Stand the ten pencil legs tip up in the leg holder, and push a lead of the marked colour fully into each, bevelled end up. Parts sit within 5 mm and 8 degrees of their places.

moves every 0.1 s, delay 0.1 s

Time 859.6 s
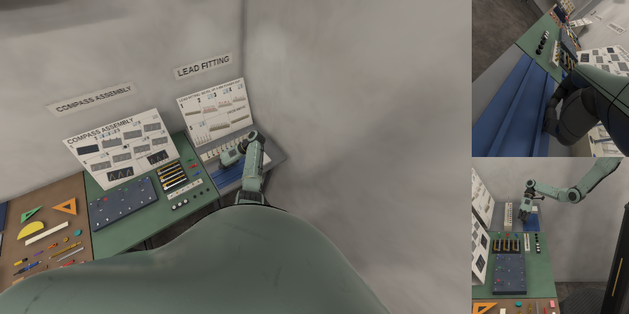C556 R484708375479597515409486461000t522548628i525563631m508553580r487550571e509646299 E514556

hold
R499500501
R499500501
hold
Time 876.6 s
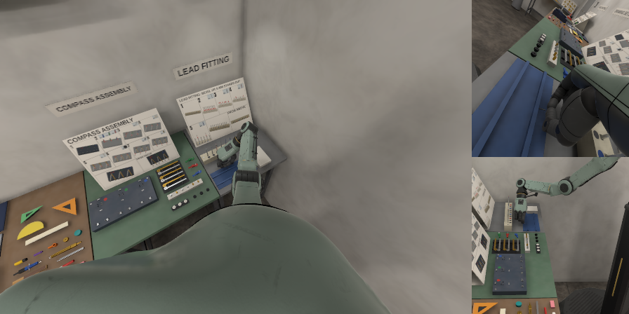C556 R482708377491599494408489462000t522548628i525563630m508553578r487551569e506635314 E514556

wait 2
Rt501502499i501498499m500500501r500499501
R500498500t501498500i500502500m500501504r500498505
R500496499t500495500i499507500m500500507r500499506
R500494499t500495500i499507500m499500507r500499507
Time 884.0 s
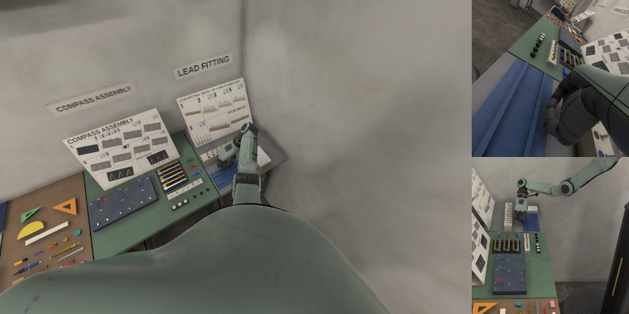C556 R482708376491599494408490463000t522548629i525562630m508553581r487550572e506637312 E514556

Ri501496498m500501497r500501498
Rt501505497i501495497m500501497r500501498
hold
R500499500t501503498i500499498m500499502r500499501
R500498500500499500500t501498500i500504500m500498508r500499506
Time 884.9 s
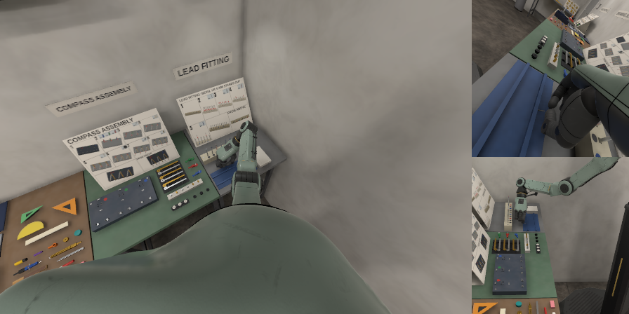C556 R482707376491599494410490458000t523543628i524569630m508552587r487550576e506635314 E514556

R500496499500493500500m500500501
hold
hold
hold
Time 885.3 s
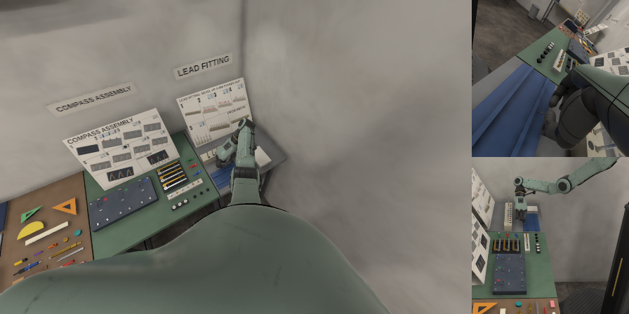C556 R482705376492599493415490449001t522542628i524571631m508553589r487549579e505633316 E514556

R501501498500498500500
R502502497500497500500
R502503496499497500500
R502504495499497500500
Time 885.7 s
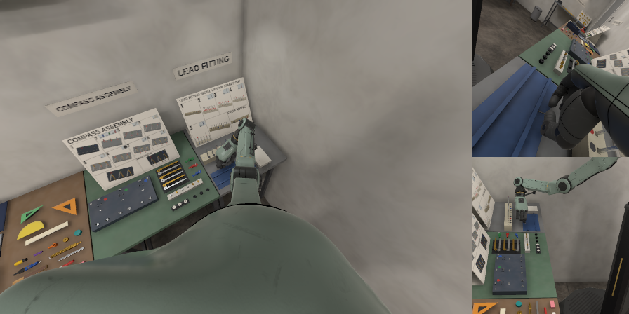C556 R483706375492599493416489446001t522542628i524571631m508553589r487549579e505633316 E514556

R502505496
R502506497
R501505499
R500505500
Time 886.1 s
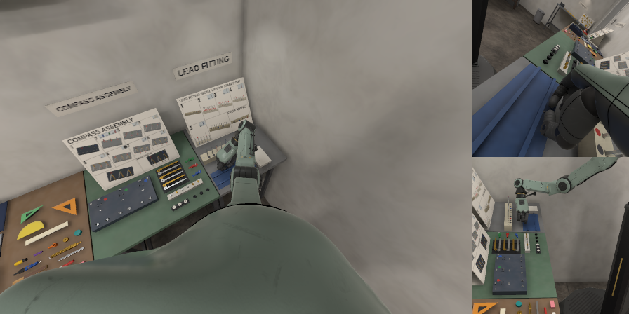C556 R484708373492599492418489445001t522542628i524571631m508553589r487549579e505633317 E514556

R500504500
R500503500
R500503500
R500504499
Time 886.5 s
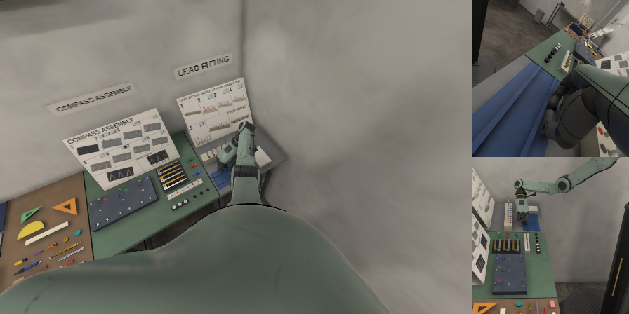C556 R484709374492599492418489445000t523543628i524571631m508553589r487549579e505632317 E514556

Rt499499502
R499504499500500500500
hold
hold
Rt499501502i500496500
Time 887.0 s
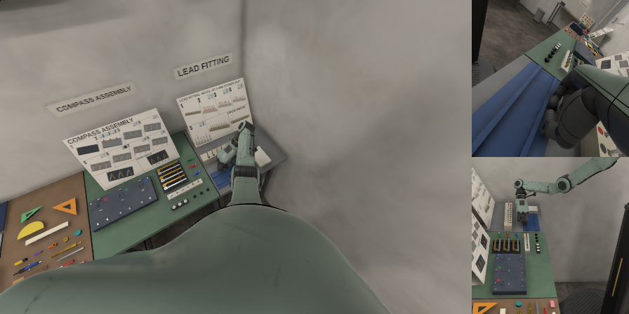C556 R483709374492599493417490445000t523543628i524571631m508553589r487549579e505632317 E514556

Rt500503501i501495500
Ri501495500
Rt500503501i501495500
hold
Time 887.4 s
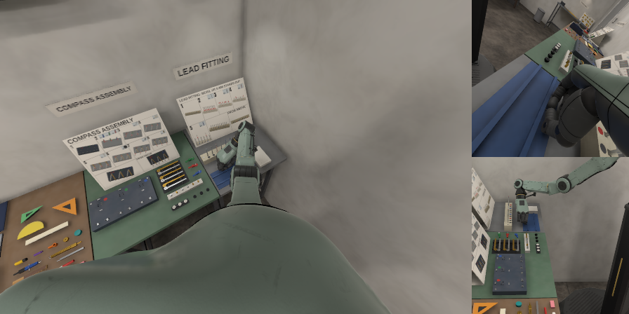C556 R483709374492599493417490445000t523546628i525565630m508552589r487549579e505632317 E514556

Rt500502501
Rt500503501
R500503499t500498500i499500500
Rt500500499i500498499m500500499r500500499
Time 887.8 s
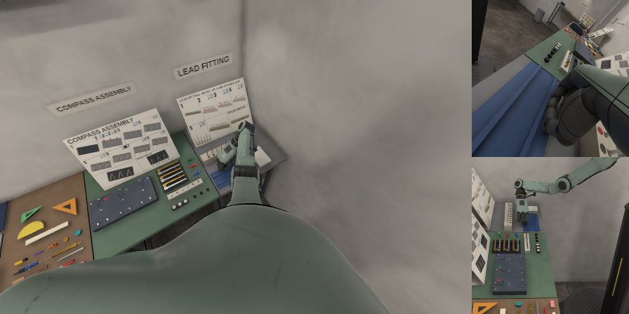C556 R483709374492599493417490444000t522548628i525564631m508552589r487549579e505632317 E514556

R500502499t500501499i500497498m500500496r500500496
R499501500
R499501501500502500500m500500496r500500496
R498501502500506500500m500500496r500500497
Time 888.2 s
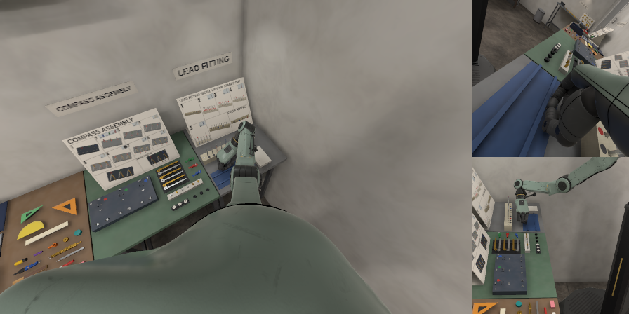C556 R483709374492599493417489445000t522548627i525562629m508553586r487549576e505632317 E514556

R498501503500509500500m500500496r500500497
R498501504500511500500m500500496r500501497
R499501505500510500500m500500496r500501497
R499501504500508501500
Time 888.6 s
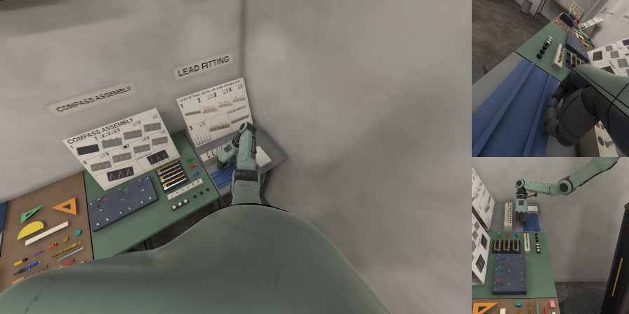C556 R482709375492599493411490457000t522548627i525562629m508553580r487549572e506635315 E514556

R499501503500506501500i500498500m500501498r500501498
R499501501500503500500
hold
hold
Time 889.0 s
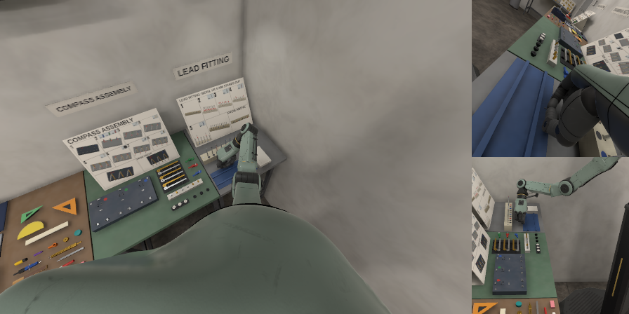C556 R482709376491599494408489463000t522548628i525562630m508554578r487551569e506636313 E514556

Rt500503499
R500501500
R500500500
hold
Ri500498499
R500500500
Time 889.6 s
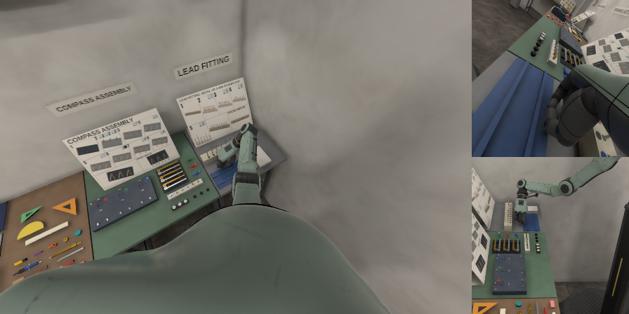C556 R482709376491599494408489463000t522548628i525562630m508554578r487551569e506636313 E514556

R500499500
hold
R500499500
R500498500
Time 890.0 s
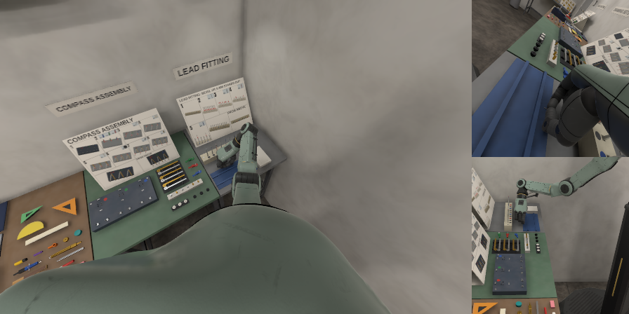C556 R482709376491599494408489463000t522548628i525562630m508554578r487551569e506636313 E514556

hold
R501499499
R501499499
hold
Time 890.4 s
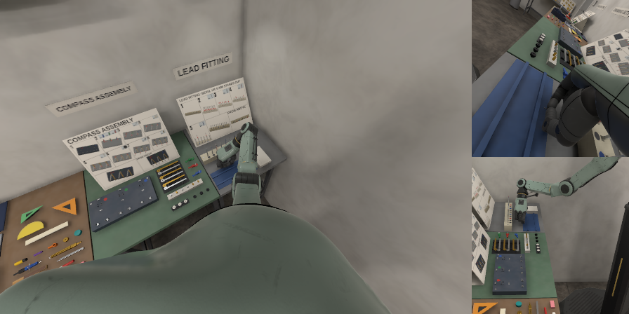C556 R482708376491599494408489463000t522548628i525562630m508554578r487551569e506637312 E514556

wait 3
R500501499
R501502498
hold
R501501499
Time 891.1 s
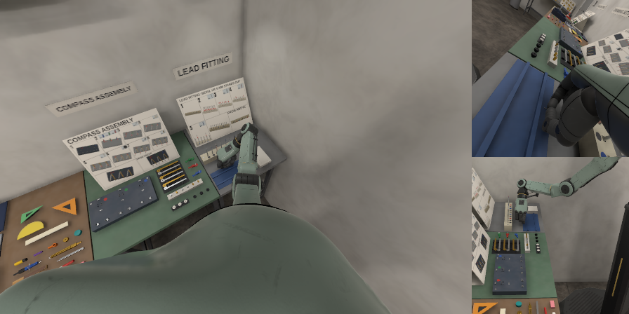C556 R482709376491599494408489463000t522548628i525562630m508554578r487551569e506637312 E514556

hold
R500500499
hold
hold
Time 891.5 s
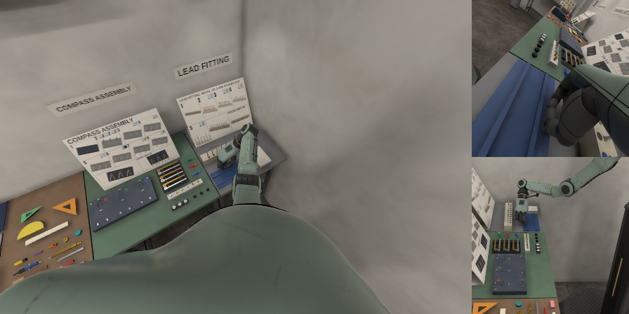C556 R483709375491599494408489463000t522548628i525562630m508554578r487551569e507637311 E514556

Ri501497499
Rt501504498i501496498m500500499r500501499
hold
Rt500505498m500500498
Ri500496498r500500499
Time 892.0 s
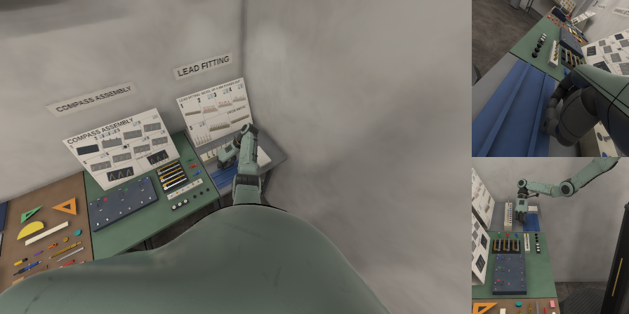C556 R483709375491599494408489463000t523548628i526561630m508554577r487551568e506637311 E514556

hold
hold
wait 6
R500499500
hold
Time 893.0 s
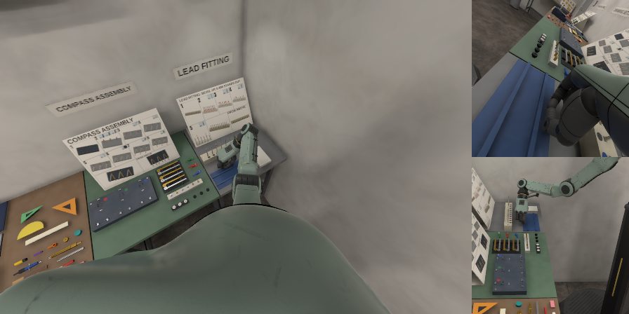C556 R483709375491599494408489463000t522548628i525561630m508554576r487551568e507637311 E514556

R500499500
R500498501
R499497501
hold
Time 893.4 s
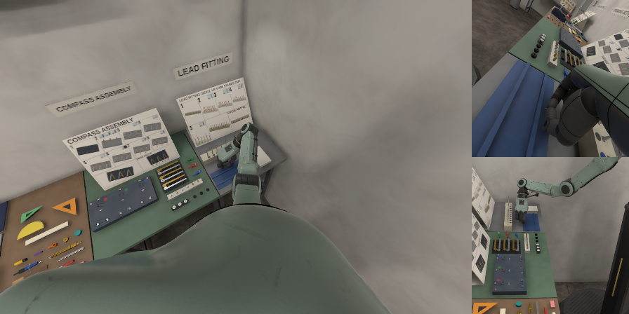C556 R483708376491599494408489463000t522548628i525561630m508554576r487551568e507637311 E514556

R500499500
hold
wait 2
R500499500502501501500
R500498499504502502500
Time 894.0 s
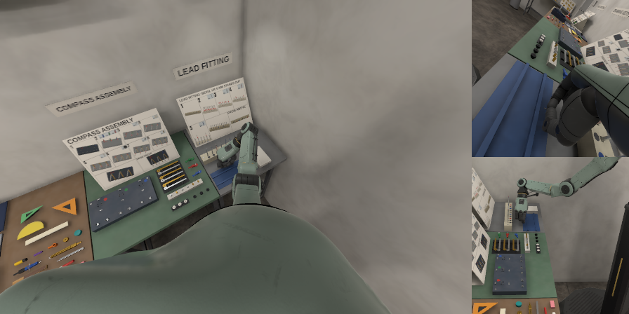C556 R482708376491599494408489463000t522548628i525561630m508554576r487551568e506637311 E514556

R500497498505503502500
R500497498505503503500
R500498499505503503500
R500498500505503503500
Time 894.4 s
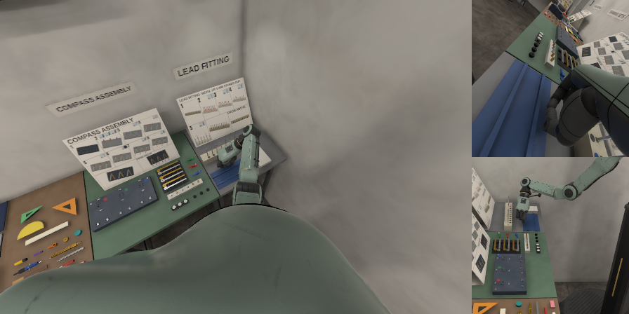C556 R482706376487599502407488466000t522548628i525561630m508554576r487551568e507642306 E514556

R500497499505503503500
R500497499506503503500
R499498498506503503500
R500498499506503503500
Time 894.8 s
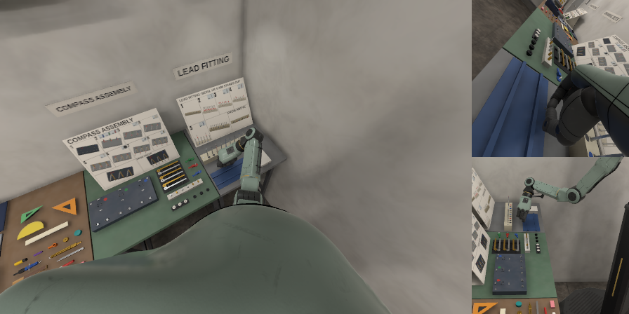C556 R482705376483598511406487469000t522548628i525561630m508554576r487551568e508646299 E514556

R500498499506504502500
R500499498507504502500
R499499499507504502500
R499499499507504502500
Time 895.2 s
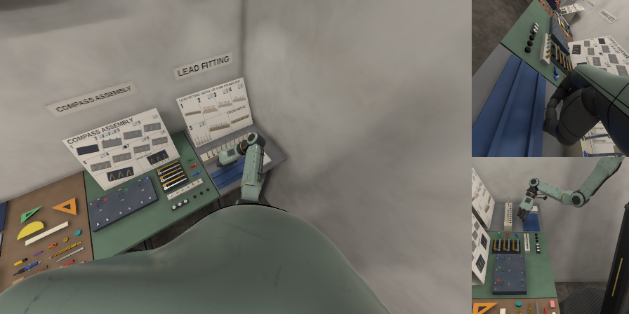C556 R482704375481596522404487474000t522548628i525561630m508554576r487551568e508650292 E514556

R499500499507505502500
R500500498507505502500
R500499498507504502500
R499499498508504501500
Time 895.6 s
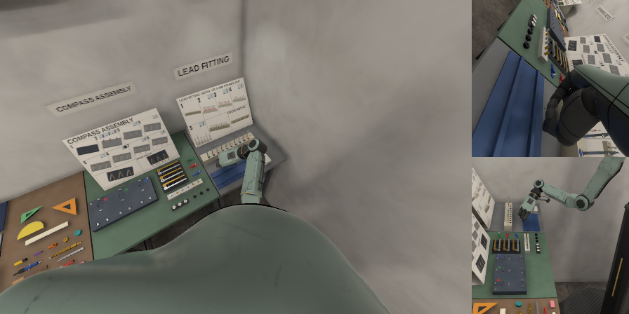C556 R481704375480592533403486479000t522548628i525561630m508554576r487551568e507654284 E514556

R499499499508504501500
R500499499507504502500
R500500499507505502500
R499500499507505502500
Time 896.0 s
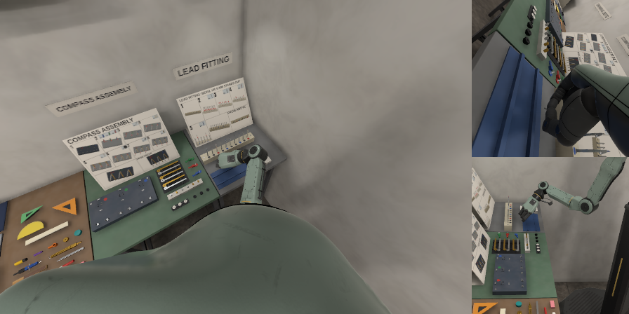C556 R481703376480587545402486484000t522548628i525561630m508554576r487551568e506657276 E514556

R499499498507504502500
R499499498507504502500
R499499499508504501500
R499500498508504501500
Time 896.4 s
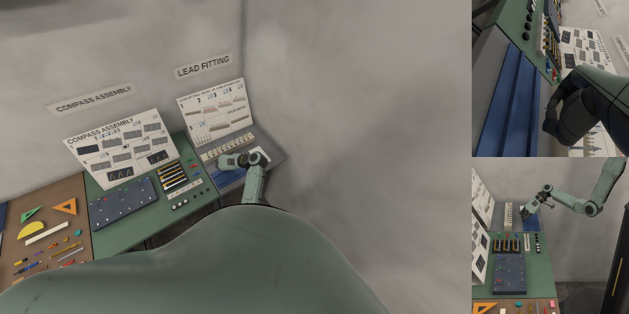C556 R481703375482582555402485489000t522548628i525561630m508554576r487551568e505659269 E514556

R499499498507505502500
R500500499507505502500
R500500499508504502500
R499499499508504502500
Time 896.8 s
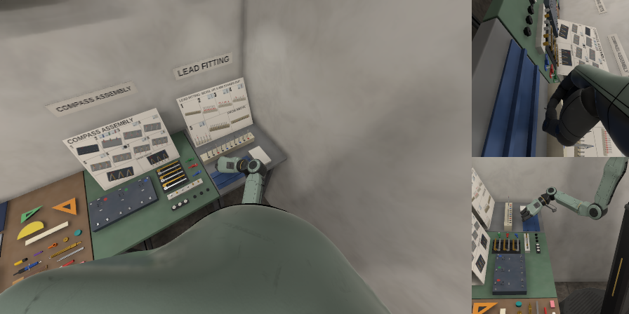C556 R481702375484575565402484494000t522548628i525561630m508554576r487551568e504661261 E514556

R499499498507505502500
R499499498507505501500
R500500499507504501500t502505498i501495497
R500500499505503501500
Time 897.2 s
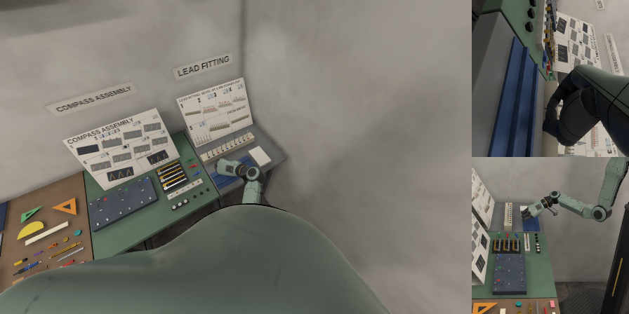C556 R480701375487567573402482499000t522548628i525561630m508554576r487551568e502662254 E514556

Rt502503499i501496498
Rt501503499m500500502r500500502
R500500500501500500500
Rm500499503r500499502
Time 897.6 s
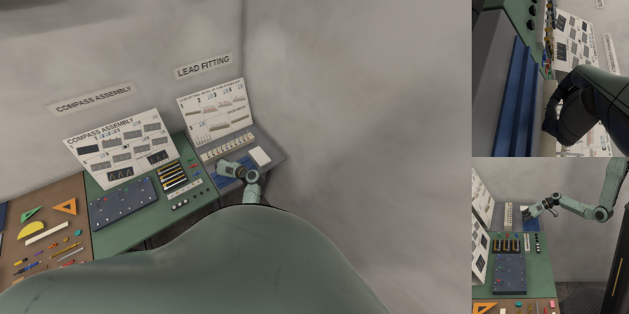C556 R481701375488564576402481500000t523548629i526561630m508554577r487551569e501662251 E514556

hold
R499499500
R497493500
R494485500500501500500
R490473500500502500500
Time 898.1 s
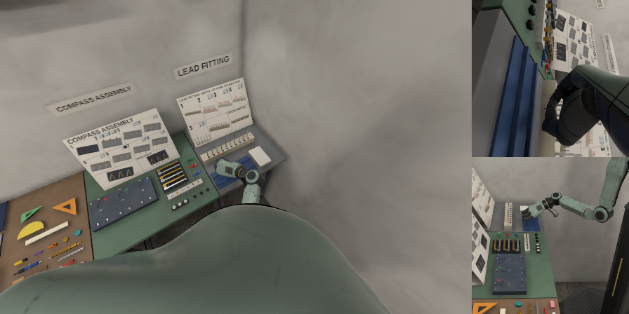C556 R480700375488564576402481500000t523548629i526561630m508553579r487550570e501662251 E514556

R486463501500503501500m500500501r500500501
R485459503500503501500
R486458504500503500500
R488457506
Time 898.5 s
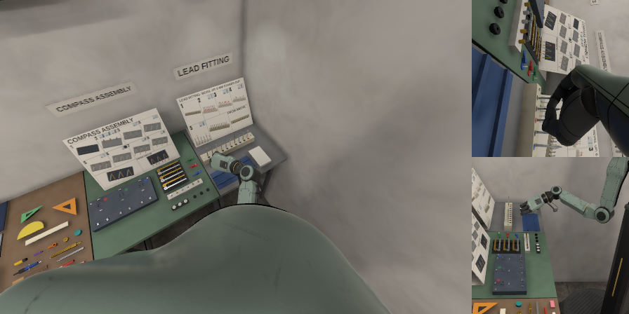C556 R475685376491564576402481504000t523548629i526561630m508553580r487550571e501662250 E514556

R489457507500501500500
R489457507500501501500
R488457507500501501500
R488458507
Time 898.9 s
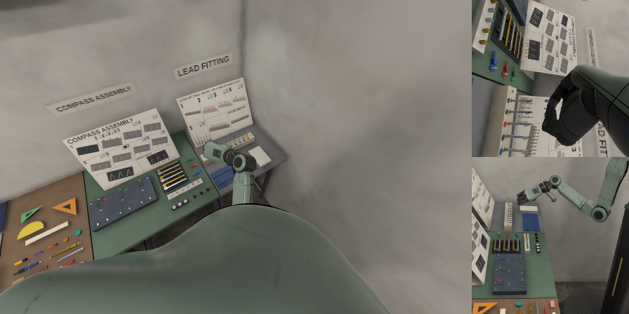C556 R470666378493564576402481507000t523548629i526561630m508553580r487550571e501662255 E514556

R489460507500501500500
R492469505
R495479503
R498490502
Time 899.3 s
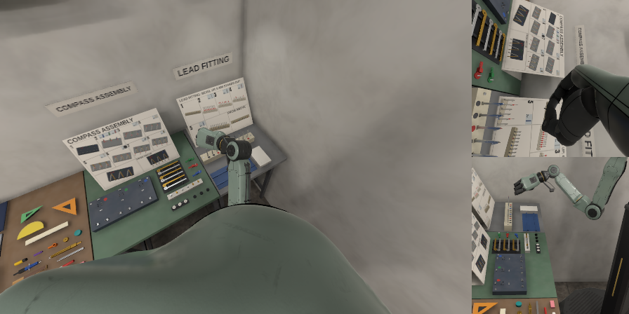C556 R465650381494564576402481509000t523548629i526561630m508553580r487550571e500660265 E514556

hold
R500500500
hold
R500501500
R500504500e500504498
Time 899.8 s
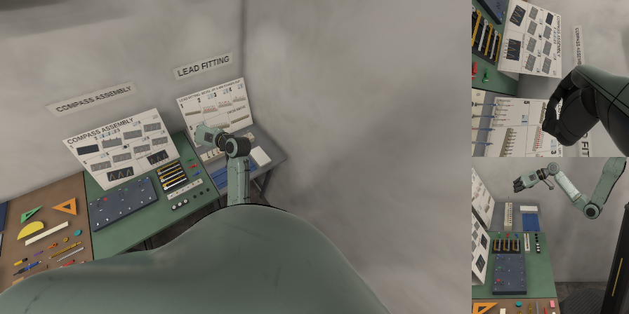C556 R465647381494564576402481508000t523548629i526561630m508553580r487550571e500660267 E514556

R500510500e500510499
R500517500e500517499
R500523500e500521497
R500525500e500521497
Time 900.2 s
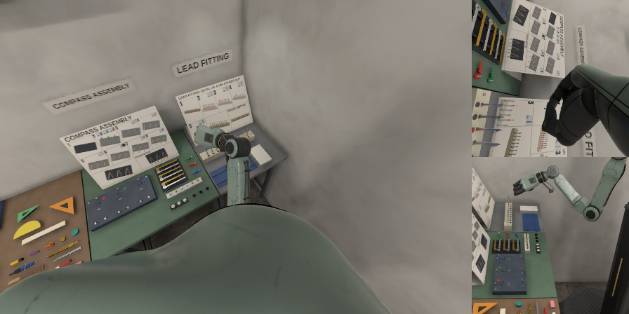C556 R464648381494564576402481508000t523548629i526561630m508553580r487550571e500659267 E514556

R500523500e500521497
R501520500e500520499
R500519500e500520500
R500518500e500520500
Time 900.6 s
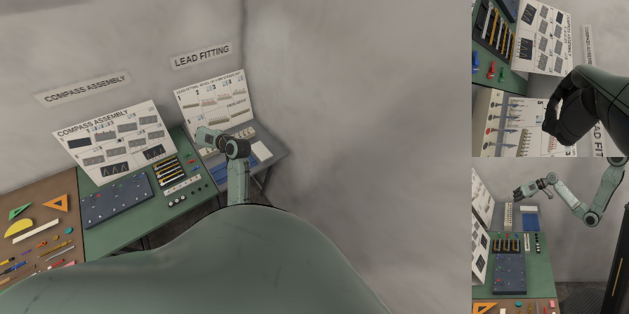C556 R465649381494564576402481508000t523548629i526561630m508553580r487550571e500659266 E514556

R500518500e500520500
R500519500e500520500
R500520500e500520500
R500519500e500520500
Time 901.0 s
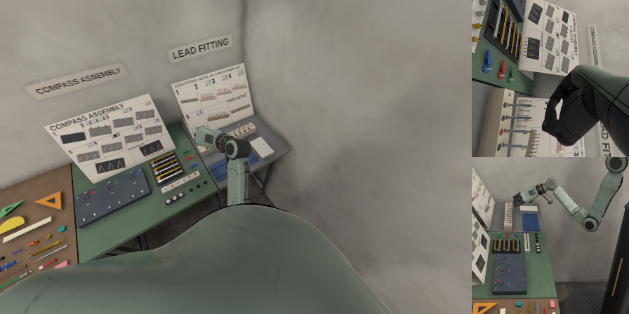C556 R465649381494564576402481508000t523548629i526561630m508553580r487550571e500659266 E514556

R500515500e500520502
R500508500e500515504
hold
hold
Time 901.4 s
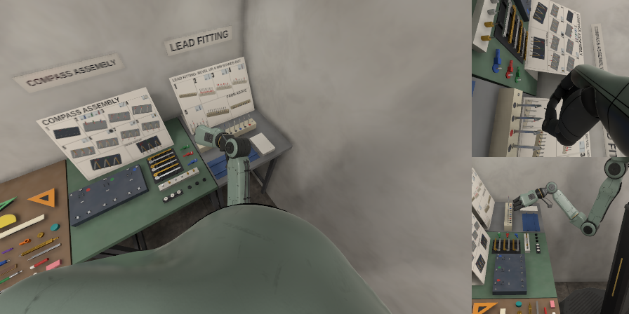C556 R465647381494564577402481508000t523548629i526561630m508553580r487550571e500660267 E514556

hold
hold
hold
R497501505
R493502510
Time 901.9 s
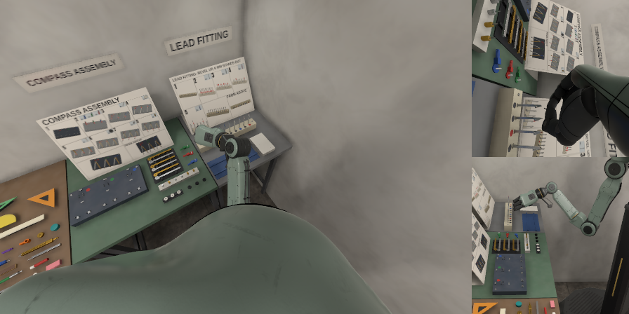C556 R465647381494564576402481508000t523548629i526561630m508553580r487550571e500660267 E514556

R489502514
R487502517
R488503517501500500500
R490504515
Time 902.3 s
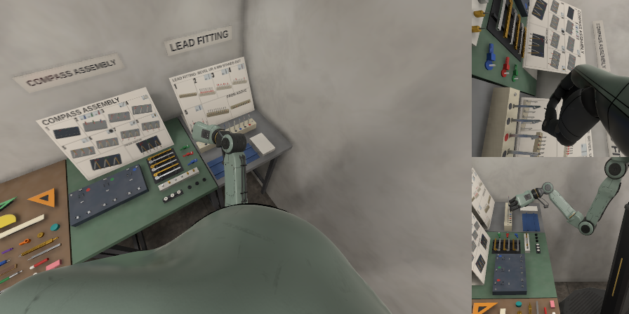C556 R460648387494564576402481509000t523548629i526561630m508553580r487550571e499659272 E514556

R492505511
R495505507
R498503503
hold
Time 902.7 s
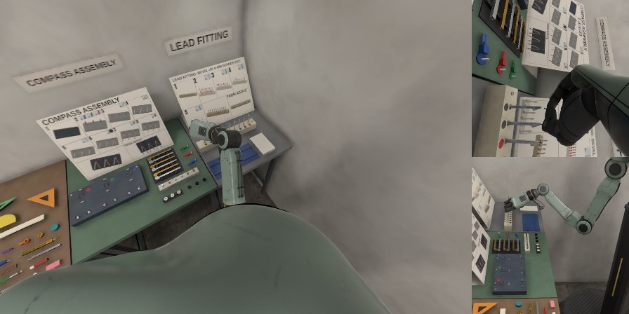C556 R457650392494564577402481509000t523548629i526561630m508553580r487550571e498658275 E514556

hold
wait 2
R500501499
R499502499
hold
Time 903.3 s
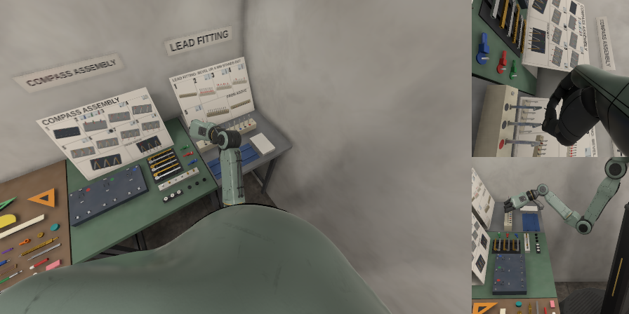C556 R457651392494564577402481508000t523548629i526561630m508553580r487550571e498658274 E514556

R500501499
R500501500
R500501500
hold
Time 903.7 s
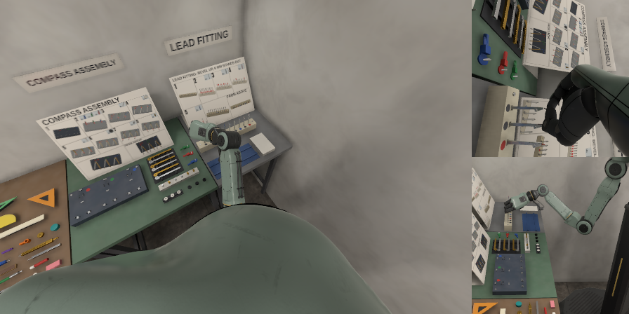C556 R456651392494564577402481508000t523548629i526561630m508553580r487550571e498658274 E514556

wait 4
R501501500
hold
R500501500
hold
hold
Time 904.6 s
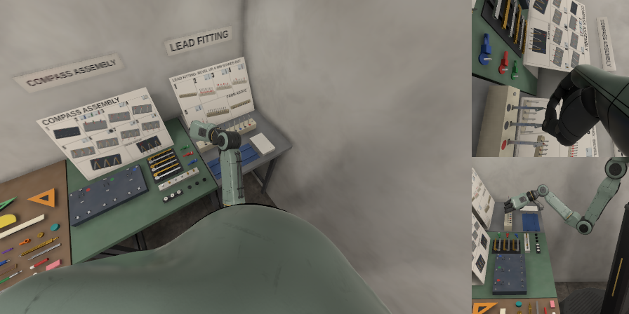C556 R457651392494564577402481508000t523548629i526561630m508553580r487550571e498658274 E514556

hold
hold
R501501501
hold
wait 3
